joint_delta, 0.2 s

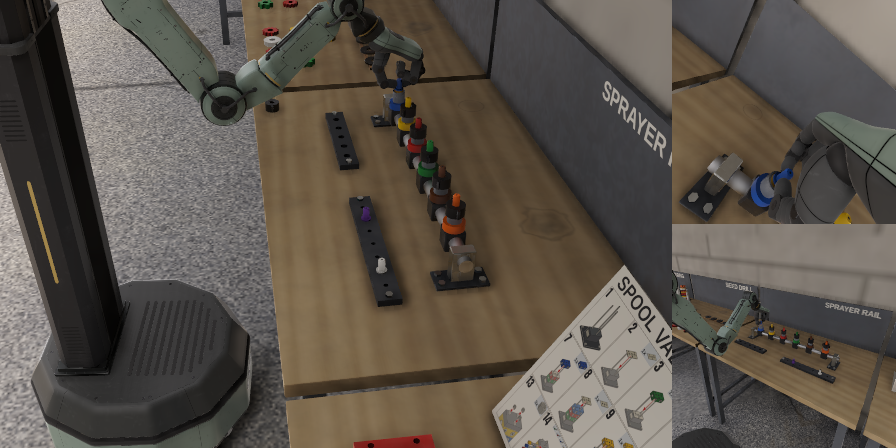R joints -9 25 107 0 -92 0, 692 114 921, 5 0 -100, 99 15 5, 3, tips 22 39 128, 25 68 131, 8 54 76, -13 52 68. Torso joints 580. Base. Camera 502 -1509 1685, 2 82 -58, 100 -3 -1

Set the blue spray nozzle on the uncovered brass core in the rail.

R500500500501500499502t500499500i500502500m500500500r500500500 B500500500
